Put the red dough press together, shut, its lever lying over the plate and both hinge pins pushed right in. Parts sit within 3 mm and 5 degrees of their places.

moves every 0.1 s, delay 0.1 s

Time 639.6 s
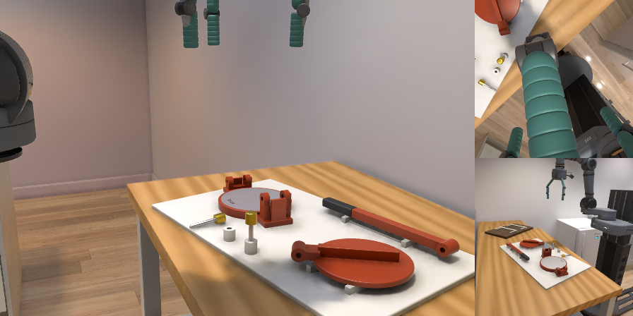C515 R500507390500600500537500407128e445443372

hold
B505500500
B518500500
B533500500
B539500500
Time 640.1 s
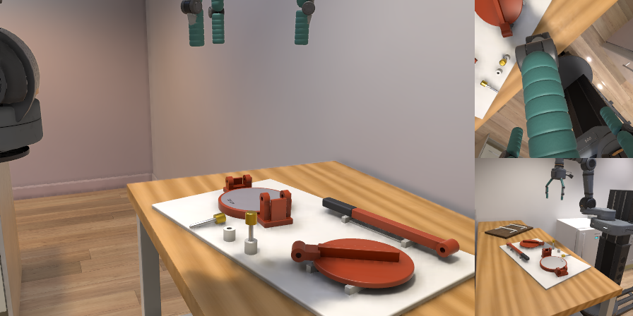C515 R503507392501600500537500407128e447443373

B533500500
hold
hold
hold
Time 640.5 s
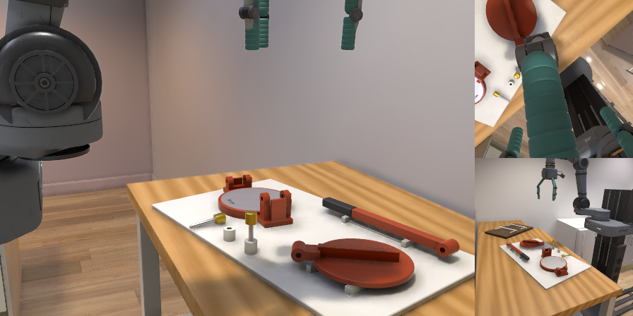C515 R515508397499600500537500407128e460443378

hold
hold
hold
hold
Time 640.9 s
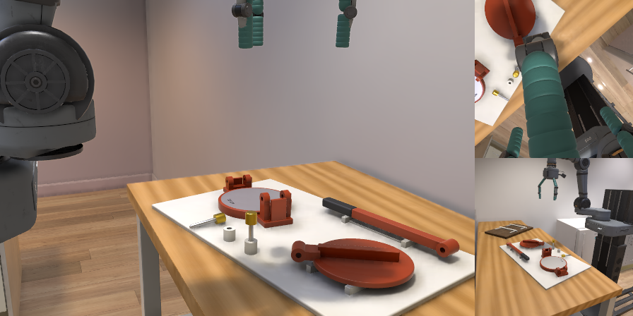C515 R514507396500600500537500407128e459443377

R505515503500489500460
R514532508500478500460
R520543511500472500460
R521546511500469500460
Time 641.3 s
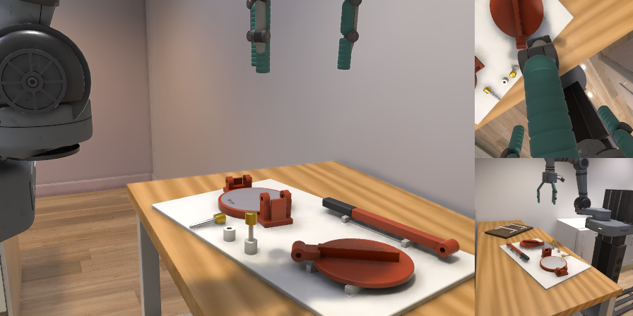C515 R518516398500600500555500417119e461444378

R520547511501467500460
R520547511501467499460
R521547511501467499460
R521547512500467499461
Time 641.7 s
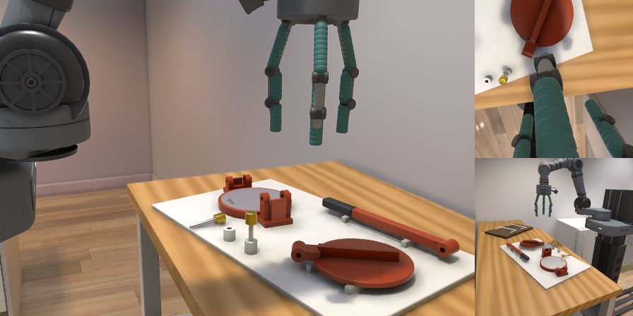C515 R526536403499600500588501452084e472447382

R521548511500467499500
R521548511501466499500
R521547511501467499500
R521545511501468499500
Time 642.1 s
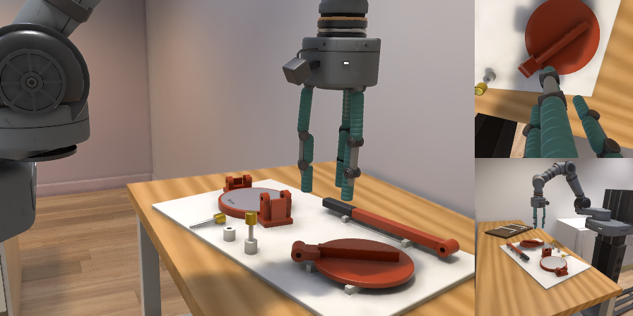C515 R535557408499600500600501499050e485455388

R517538510501473499500
R513529508501479499500
R507516504500488499500
R503505501
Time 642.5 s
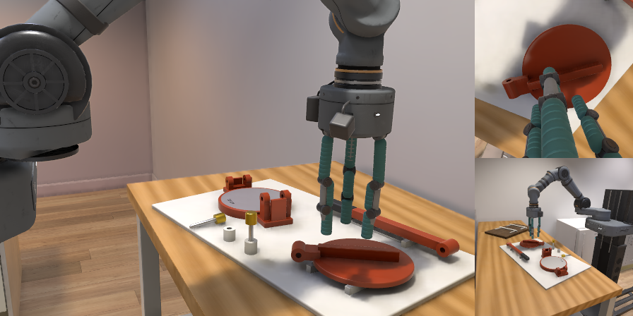C515 R542571412499600500594501534050e496465393

hold
hold
R500512500
R500523500
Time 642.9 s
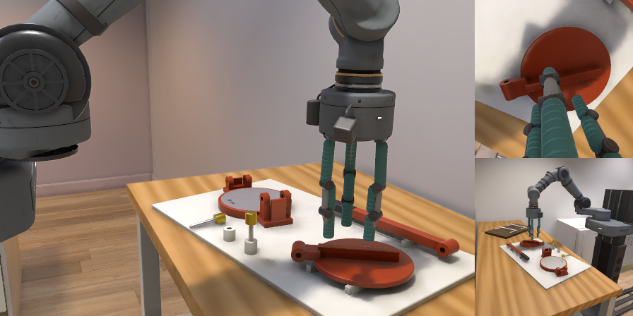C515 R542572412500600500593500536050e497465393

R499524500
R500517500
R500508499
hold
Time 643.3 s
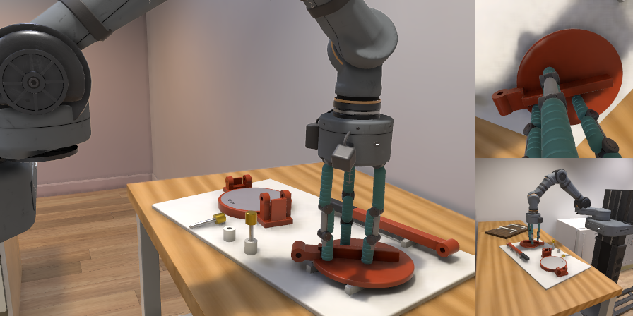C515 R542581412499600500593501536050e500470395

R500500500
R500500500501500499462
hold
R500499500500500500500
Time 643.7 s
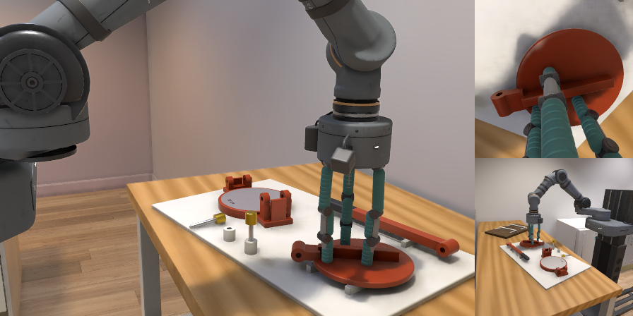C515 R542581411500600500594500535049e500470394

hold
hold
hold
hold
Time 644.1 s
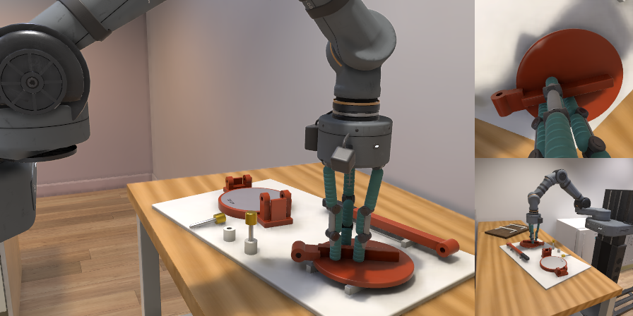C515 R542581412500600500593500536023e500470394

hold
hold
hold
hold
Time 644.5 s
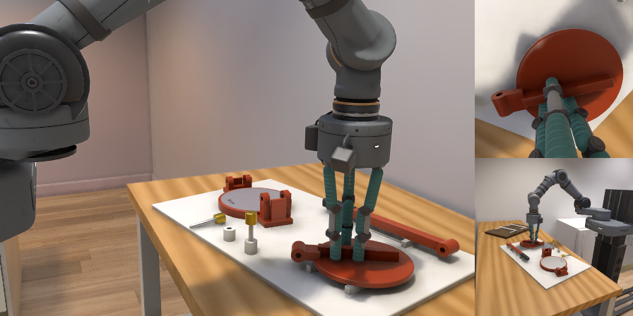C515 R542581412500600500593500536022e500470394

hold
R498485504500502500500
R494470511500504500500
R488468527500510500500
R480476541500516500500
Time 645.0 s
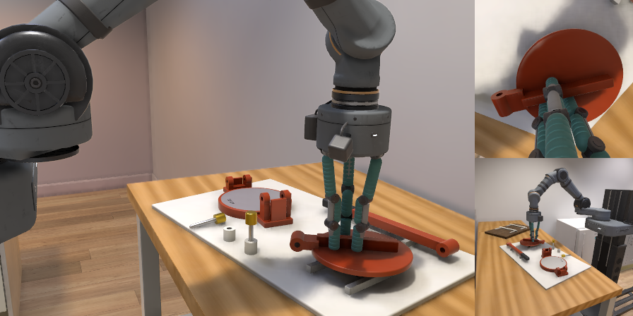C515 R541575414500600500594500533022e497466395

R477484549499519500500e483493525
R477487550500519500500
R477487549501519500500
R476487549501520500500
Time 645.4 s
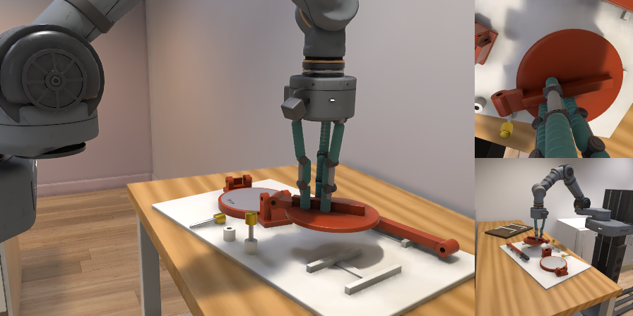C515 R532568433500600499600500507022e491463405

R476488550500520500500
R477488550500520499500
R477488549500520499500
R477488549501519500500
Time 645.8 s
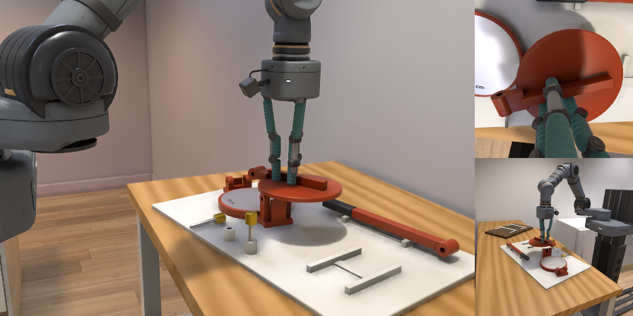C515 R522563454500600500597500477022e485461417

R476490549501519500500
R477494549500520500500
R479508545500518499500
R482522538501515499500
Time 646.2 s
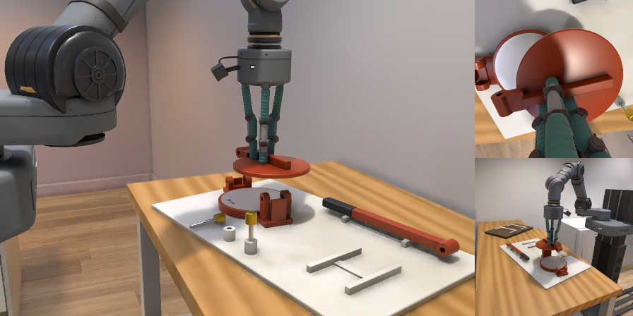C515 R512559475499600500587500450022e480463431

R488529523501509500500
R495527509501504500500
R500516501
R501505498
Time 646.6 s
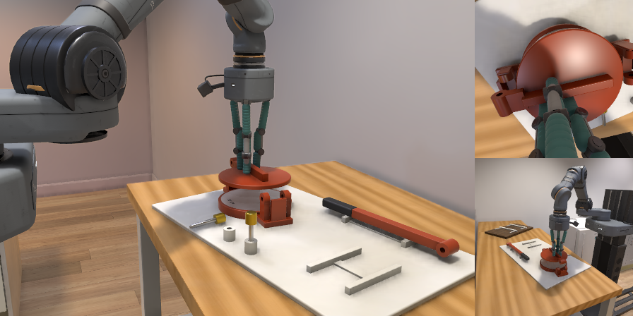C515 R506570486500600500578500437022e479469442

hold
hold
R500501499
R499505498500501499500
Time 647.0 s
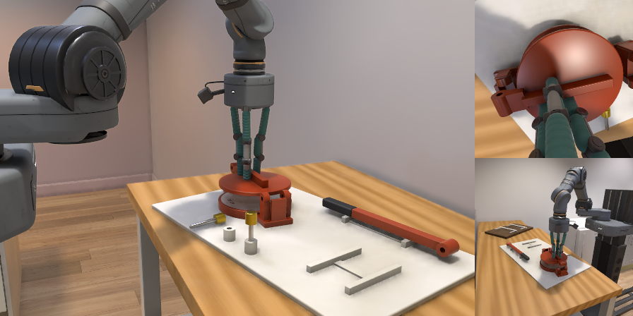C515 R507572486500600501578500437022e480470442

R499509498
R499510499
R500510500
R500508500
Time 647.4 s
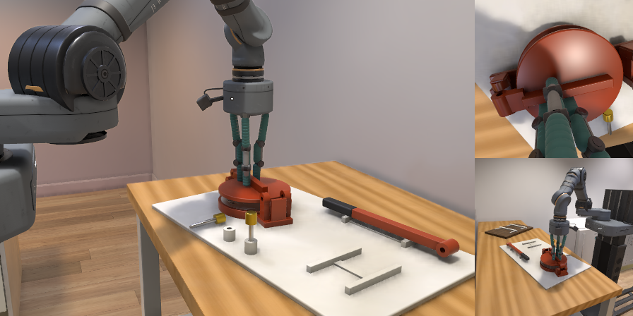C515 R506576486501600501577500437022e480471442

R500506500
R500505499
hold
hold
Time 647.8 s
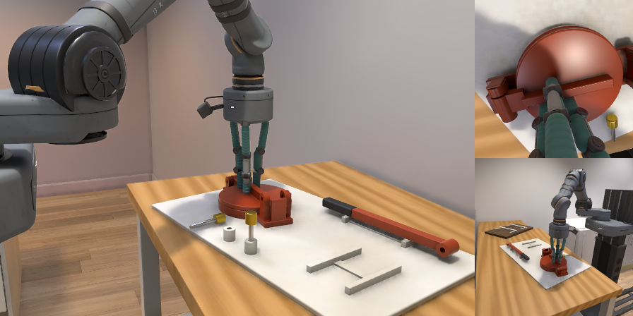C515 R507580486501600501577500437022e480473443

R499500500
hold
R499502500500500500517
R499501500
R499499500
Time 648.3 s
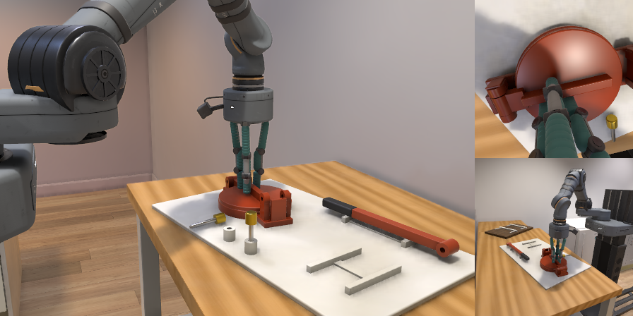C515 R507579486501600501577500437023e480473443

hold
R500499499
hold
hold
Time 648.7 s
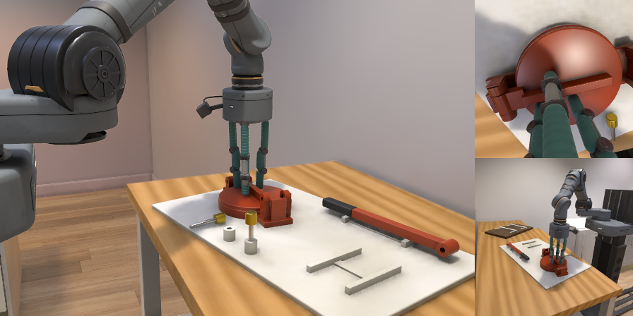C515 R506579486501600501577500437039e480473443

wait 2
R498487498500494500500
R496476494500486500496
R492481488500471498500
R489494483500457497500e490489481
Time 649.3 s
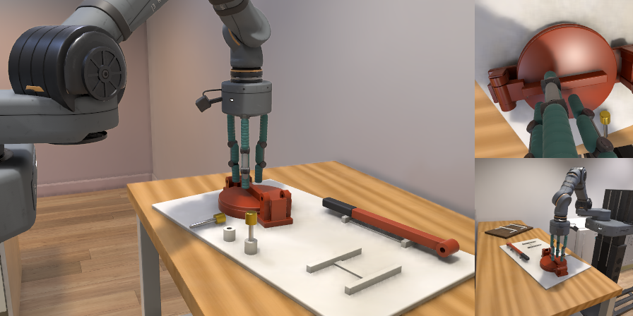C515 R505574485501600501583500445039e479469441

R487501481500451497500
R487502480499451498500
R487503481498450497500
R487504481498450497500
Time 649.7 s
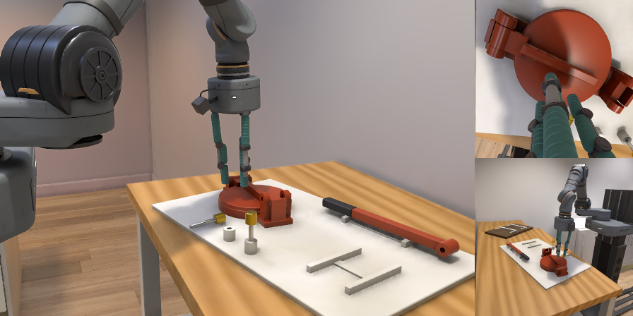C515 R500573477504600503600495509035e475465433

R487505480497450497500
R488504481497451496500
R487505481497451496500
R487505481496452496500
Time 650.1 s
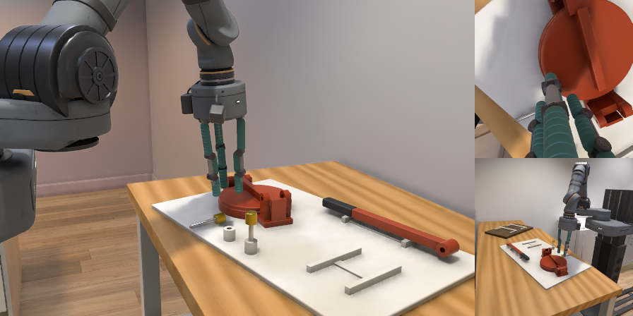C515 R495575469508600504567492574035e471461427

R490504484496460497500
R493503488497470498500
R496502494498483499500
hold
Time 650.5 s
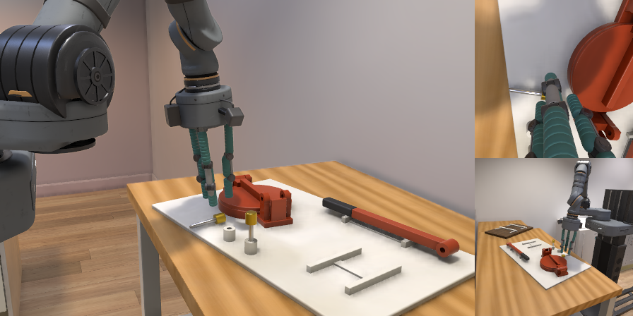C515 R490577462511599505514494599035e468458423

R499500500500500500500
hold
R500500500
R502501499
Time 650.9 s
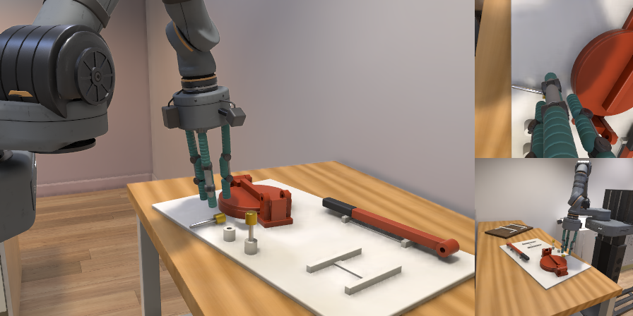C515 R490577461511599505509494599035e467458423

R510505495
R517510491
R514515493
R505518498
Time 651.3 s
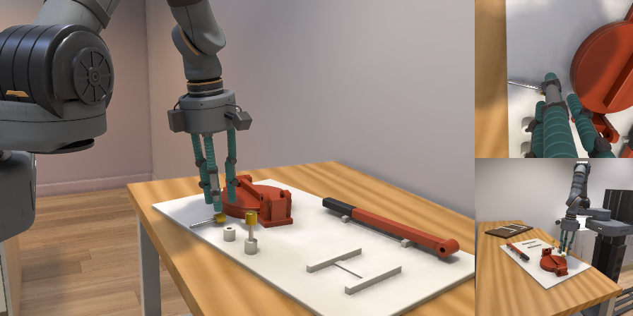C515 R494579459511599505509494599035e470459423

R500515501
R499510500
R500505499
hold
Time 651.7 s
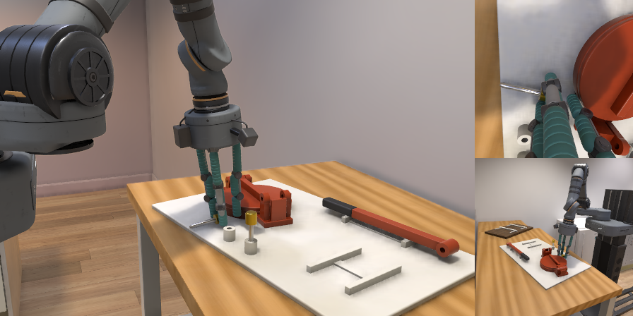C515 R495585459511599505509494599035e472463425

hold
R500500501500500500477
hold
hold
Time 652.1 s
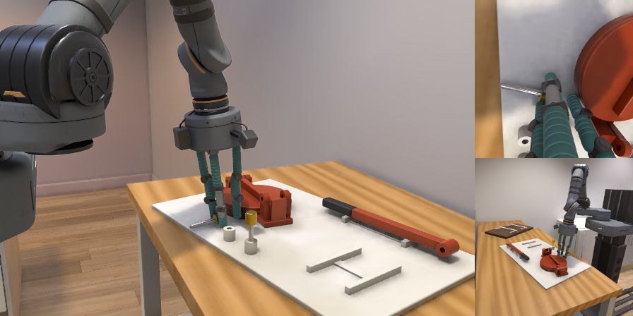C515 R495586459511599505509494599035e472463426

hold
hold
hold
hold
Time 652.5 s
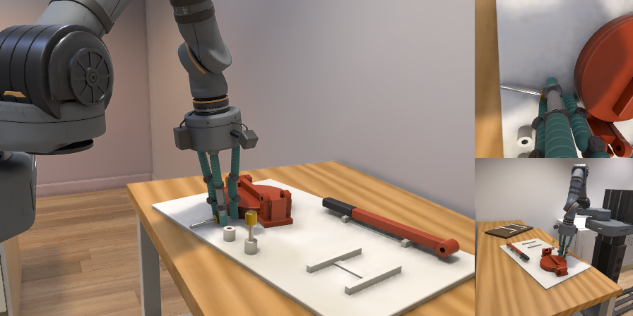C515 R495586459511599505509494599022e472463426

hold
hold
hold
R498488504501510501500
R496478508502522502500
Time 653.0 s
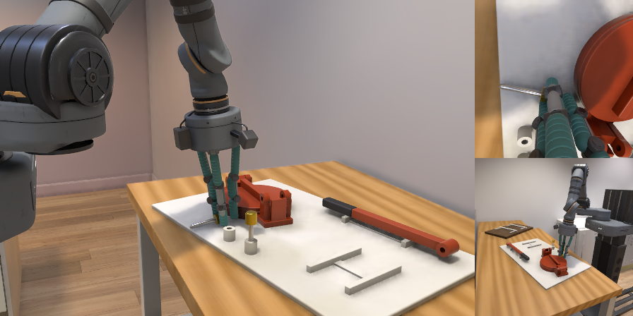C515 R495586459511599505509494599021e472463426

R493479513502534503500e492494495
R491486516503543503500e493500502
R490492518503548504500
R491494519504548504500
